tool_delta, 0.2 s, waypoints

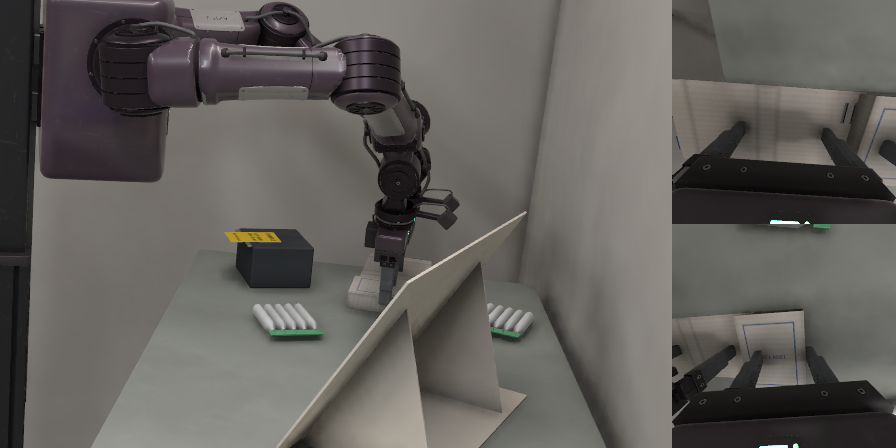R 148 580 1800, 3 99 17, -15 17 -97, 61. L 169 602 1958, 0 100 0, -16 0 -99, 109. Base. Camera 617, 3 26 97, 99 -10 0

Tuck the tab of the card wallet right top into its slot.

R502513505497499500499 L500508508502500498501 B500500500
